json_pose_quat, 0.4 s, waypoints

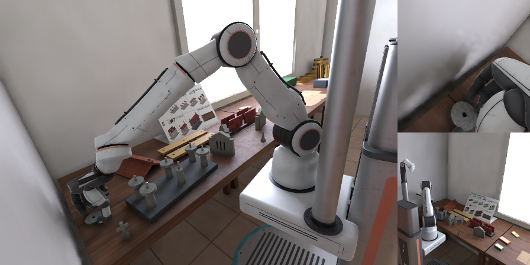R 513 543 803, -2 14 -99, 97 26 1, 32, tips 22 30 158, 22 103 160, 9 62 105, -14 57 93, -31 55 85. Base. Camera -101 631 1255, 64 -67 -38, -75 -65 -13
{"arm": {"position": [0.513, 0.543, 0.803], "rotation": [0.051, -0.607, -0.791, -0.048], "gripper": 0.032, "thumb": [0.022, 0.030, 0.158], "index": [0.022, 0.103, 0.160], "middle": [0.009, 0.062, 0.105], "ring": [-0.014, 0.057, 0.093], "little": [-0.031, 0.055, 0.085]}, "base": [0.000, 0.000, 0.000]}

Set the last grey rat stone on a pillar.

{"arm": {"position": [0.513, 0.543, 0.797], "rotation": [0.050, -0.608, -0.791, -0.049], "gripper": 0.012, "thumb": [0.023, 0.038, 0.156], "index": [0.024, 0.095, 0.156], "middle": [0.009, 0.062, 0.103], "ring": [-0.014, 0.057, 0.092], "little": [-0.030, 0.056, 0.083]}}
